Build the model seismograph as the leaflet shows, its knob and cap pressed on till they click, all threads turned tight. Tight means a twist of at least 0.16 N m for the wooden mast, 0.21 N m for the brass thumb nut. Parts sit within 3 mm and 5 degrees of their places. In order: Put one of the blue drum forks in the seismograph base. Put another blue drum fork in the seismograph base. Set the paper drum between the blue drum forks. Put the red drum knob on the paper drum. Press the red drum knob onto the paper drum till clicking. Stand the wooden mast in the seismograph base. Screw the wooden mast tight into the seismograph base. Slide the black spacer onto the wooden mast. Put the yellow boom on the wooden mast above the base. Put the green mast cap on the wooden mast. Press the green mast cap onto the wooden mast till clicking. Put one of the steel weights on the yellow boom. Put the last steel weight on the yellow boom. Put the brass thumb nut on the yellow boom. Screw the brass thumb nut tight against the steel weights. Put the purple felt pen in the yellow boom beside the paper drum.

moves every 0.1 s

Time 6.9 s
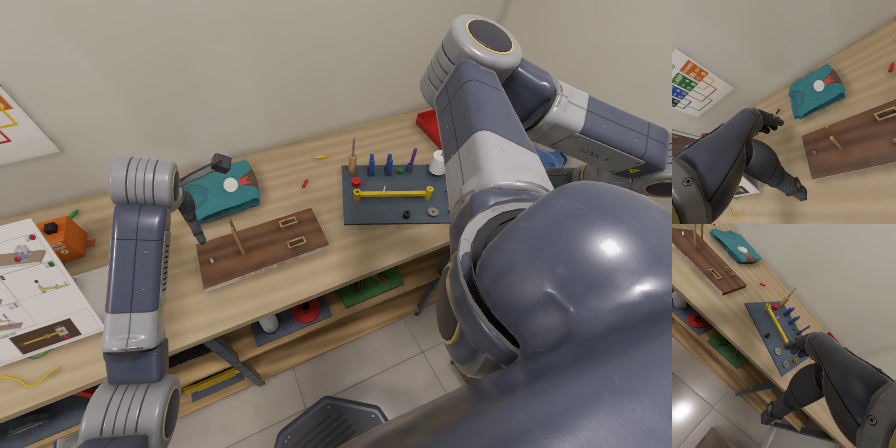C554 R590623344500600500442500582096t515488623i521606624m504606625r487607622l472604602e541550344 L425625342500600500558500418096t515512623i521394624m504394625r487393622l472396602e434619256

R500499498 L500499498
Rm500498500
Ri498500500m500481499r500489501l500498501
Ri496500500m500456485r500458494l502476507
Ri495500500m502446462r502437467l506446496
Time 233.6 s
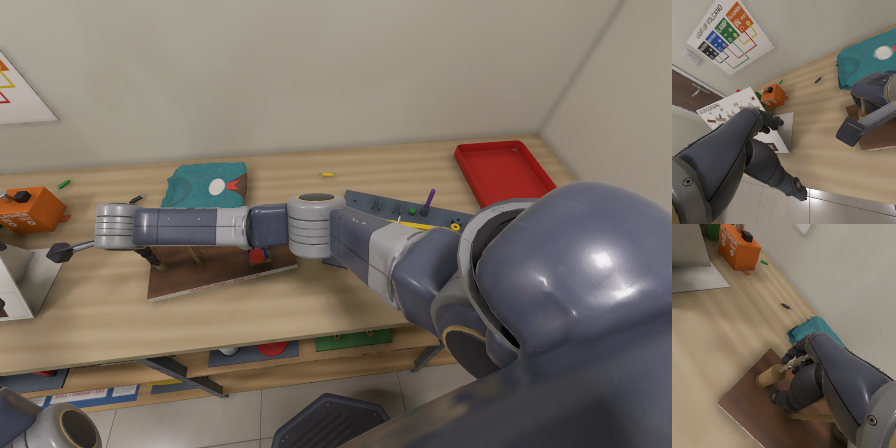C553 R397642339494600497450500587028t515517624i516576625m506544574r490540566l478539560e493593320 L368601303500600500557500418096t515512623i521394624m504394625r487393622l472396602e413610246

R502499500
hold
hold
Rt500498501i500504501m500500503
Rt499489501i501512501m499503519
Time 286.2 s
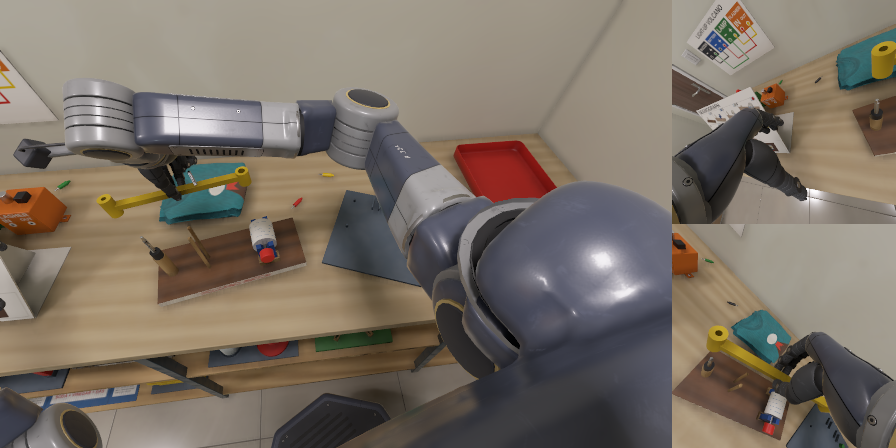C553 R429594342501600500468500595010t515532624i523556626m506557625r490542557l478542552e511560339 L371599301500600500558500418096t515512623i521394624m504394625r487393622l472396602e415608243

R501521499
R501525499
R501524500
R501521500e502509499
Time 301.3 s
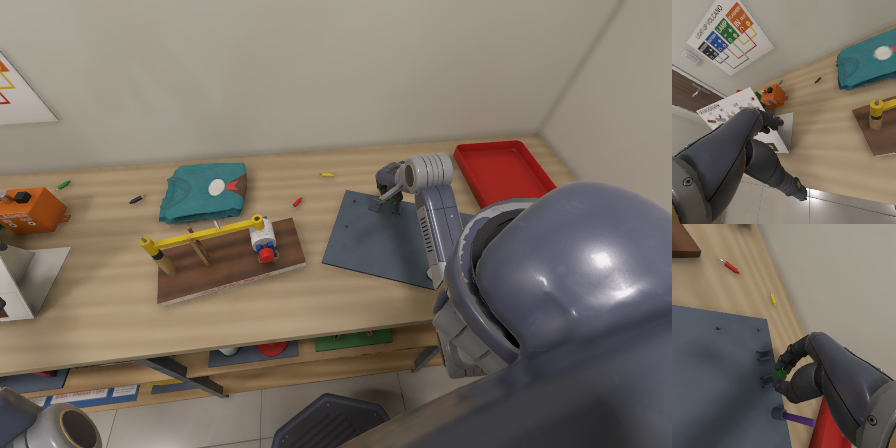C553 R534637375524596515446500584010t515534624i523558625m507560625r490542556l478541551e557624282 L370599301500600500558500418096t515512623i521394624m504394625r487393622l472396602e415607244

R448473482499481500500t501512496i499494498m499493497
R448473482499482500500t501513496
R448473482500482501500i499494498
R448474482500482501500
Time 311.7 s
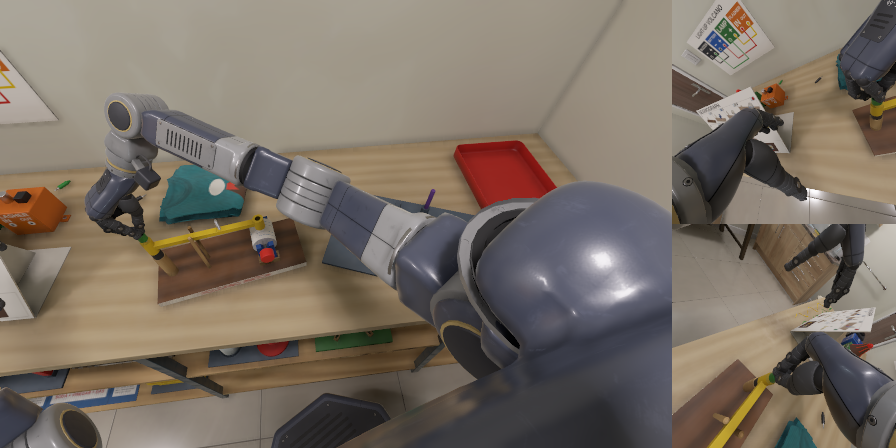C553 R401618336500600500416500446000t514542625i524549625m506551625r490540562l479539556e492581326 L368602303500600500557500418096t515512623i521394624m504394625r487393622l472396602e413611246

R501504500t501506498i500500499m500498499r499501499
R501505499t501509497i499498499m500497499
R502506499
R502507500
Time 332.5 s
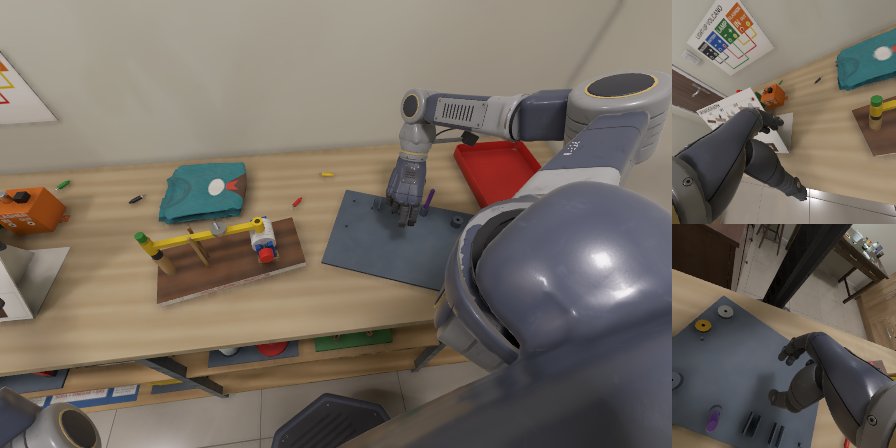C553 R547638362508599513474515405048t515515624i524578625m506579625r490540566l479539559e583552328 L368601303500600500557500418096t515512623i521394624m504394625r487393622l472396602e412610246

R558516461494497501500e531499470
R550513459494497502500e527499470
R541511459494497502500e523499471
R532509462495498502500e518500475
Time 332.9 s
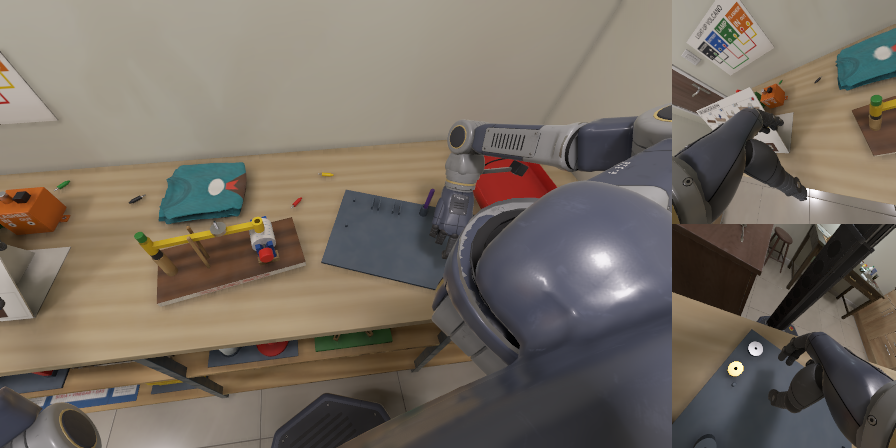C553 R567644345504600505478506403048t515515624i524578625m506579625r490540566l479539559e596551315 L368601304500600500557500418096t515512623i521394624m504394625r487393622l472396602e412610246

R525507466496498503500e515500477
R519505470496499503500e511501482
R513503477497499502500e508501486
R508502484498499501500e504499492
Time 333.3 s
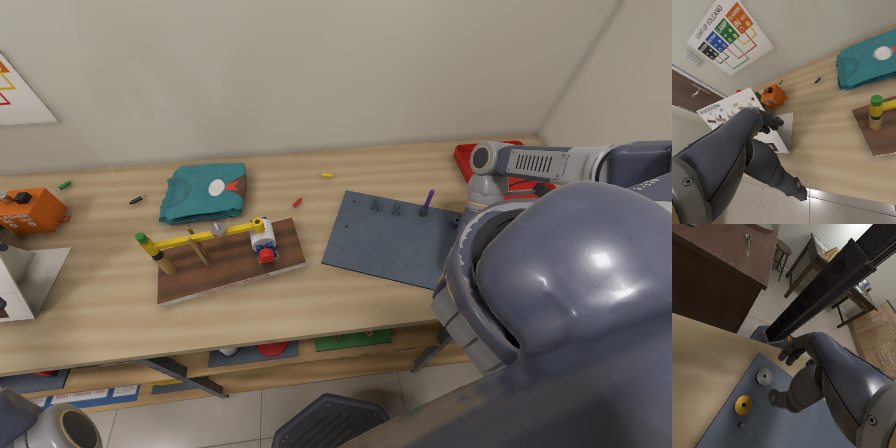C553 R577644331500600501481501402048t515515624i524578625m506579625r490540566l479539559e604548304 L370599301500600500558500418096t515512623i521394624m504394625r487393622l472396602e415608244

R504501492e501501498
Re500500500
hold
hold
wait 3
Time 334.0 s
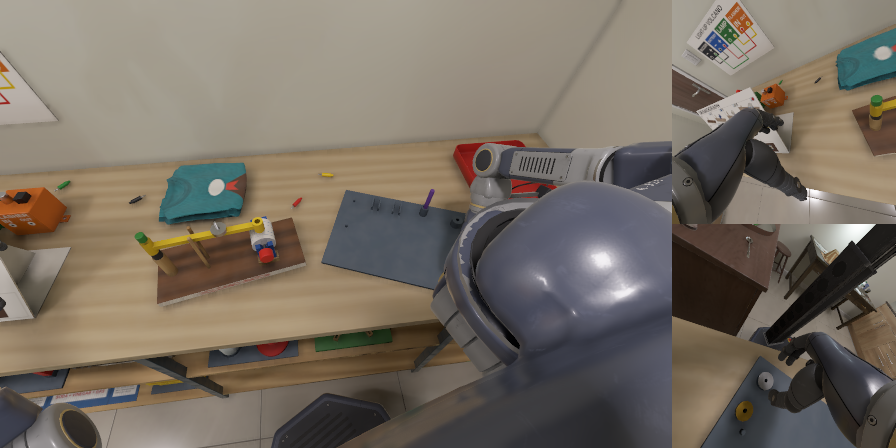C553 R576647332500600500481500402048t515515624i524578625m506579625r490540566l479539559e602551305 L368602304500600500557500418096t515512623i521394624m504394625r487393622l472396602e412611246

R499499498
R498499498
hold
hold
R500499499
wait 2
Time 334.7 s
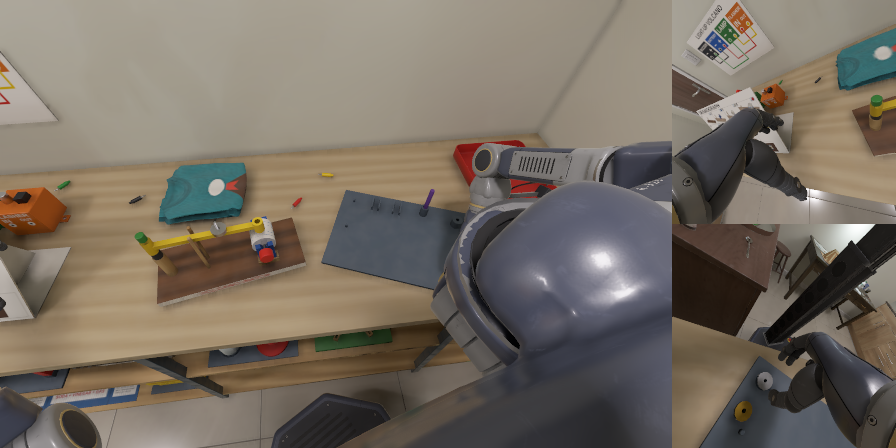C553 R575647332500600500480500402048t515515624i524578625m506579625r490540566l479539559e602551305 L368602304500600500557500418096t515512623i521394624m504394625r487393622l472396602e412611246

hold
hold
R500505499
R500512499
R501518499
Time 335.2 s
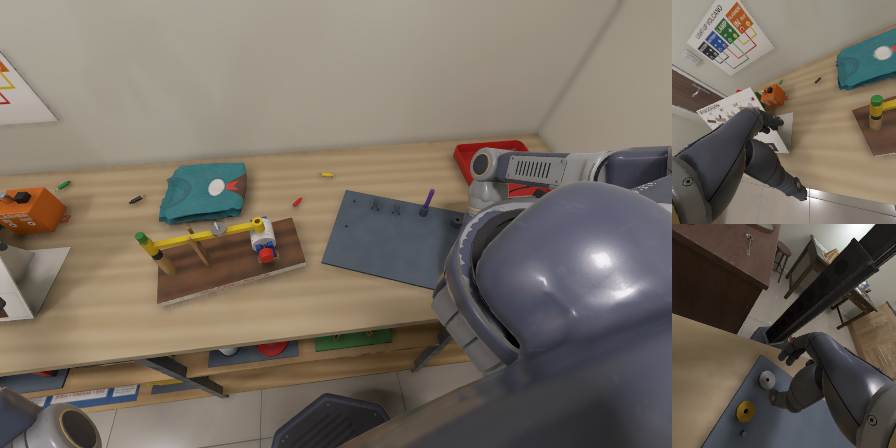C553 R576651332500600500480500402048t515515624i524578625m506579625r490540566l479539559e602553305 L368602304500600500557500418096t515512623i521394624m504394625r487393622l472396602e412611246

R501520499
R500519499
R500517499e496511507
R500512499
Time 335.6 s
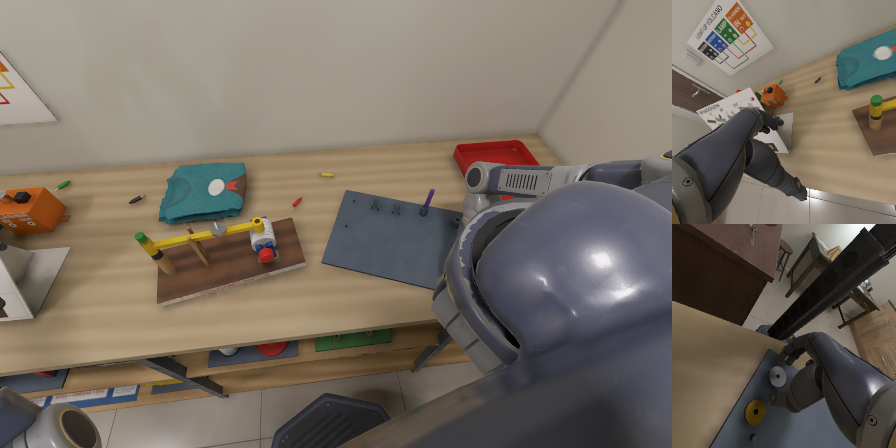C553 R576659332500600500481500402048t515515624i524578625m506579625r490540566l479539559e601559307 L368601304500600500557500418096t515512623i521394624m504394625r487393622l472396602e412610246

R499507499
R500504498
hold
R500500499
hold
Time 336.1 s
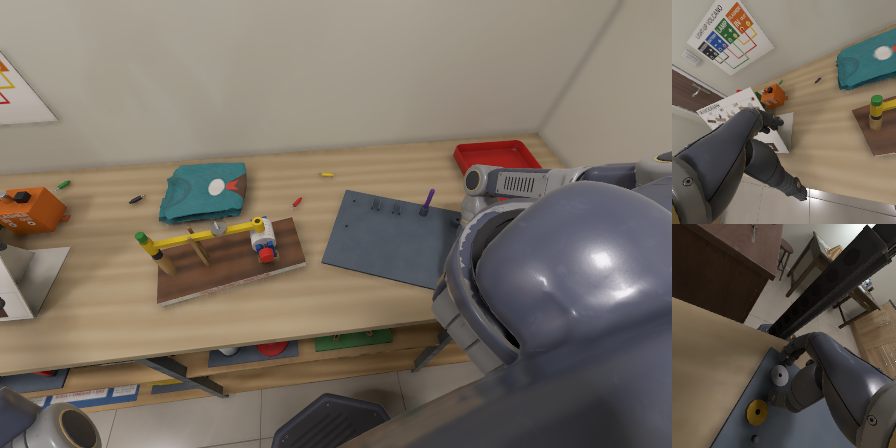C553 R576661332500600500481500402048t515515624i524578625m506578625r490540566l479539559e601560308 L368601304500600500557500418096t515512623i521394624m504394625r487393622l472396602e412610246

Rt500504500i499496500m500496500
Rt500505500i499495500
Rm500495500
Rt500504500i500496500m500495500
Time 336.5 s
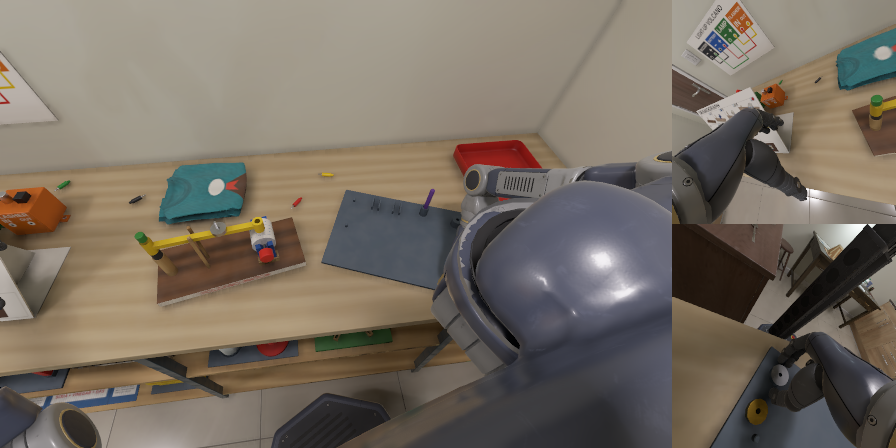C553 R576661332500600500481500402041t515518624i523573625m506574625r490540566l479539559e601560308 L368601304500600500557500418096t515512623i521394624m504394625r487393622l472396602e412610246

Rt500504500i500496500m500495500
Rt500505500i500496500m500495500
Ri500496500m500496500
Rt500505500i500496500m500496500
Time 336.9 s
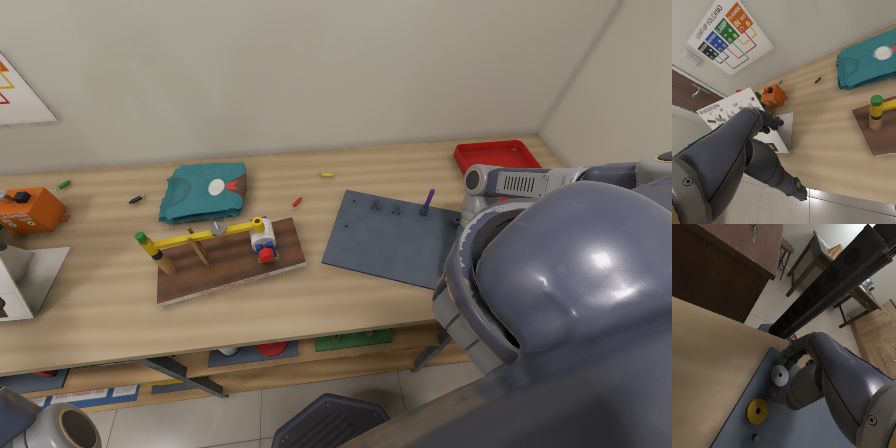C553 R576661332500600500481500402033t515520625i523568625m506568625r490540566l479539559e601560307 L368601304500600500557500418096t515512623i521394624m504394625r487393622l472396602e412610246

Rt500506500i500496500m500495500
Rt500506500i500496500m500495500
Rt500507500i500496500m500495500
Rt500503499i501500500m501500500
